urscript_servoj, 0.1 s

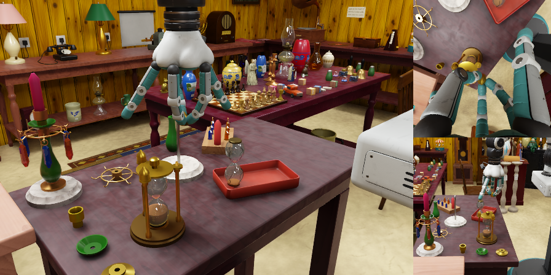R joints -35 17 112 0 52 -125, 456 273 241, 0 0 -100, -94 35 0, 12, tips 0 -14 146, 96 -32 143, 8 11 146, -8 12 146, -99 -32 140. Torso joints 718. Camera -24 628 433, 71 -60 -37, -65 -76 0
servoj([-0.6027, 0.2902, 1.9469, -0.0019, 0.9059, -2.1766])
rq_move(235)
set_thumb([0.000, -0.014, 0.146])
set_index([0.096, -0.032, 0.143])
set_middle([0.008, 0.011, 0.146])
set_ring([-0.008, 0.012, 0.146])
set_little([-0.099, -0.032, 0.140])
set_torso([0.718])

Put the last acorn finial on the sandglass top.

servoj([-0.6158, 0.3498, 1.9280, 0.0016, 0.8632, -2.5636])
rq_move(254)
set_thumb([0.000, -0.002, 0.138])
set_index([0.100, -0.033, 0.140])
set_middle([0.001, 0.002, 0.140])
set_ring([-0.002, 0.001, 0.140])
set_little([-0.099, -0.032, 0.141])
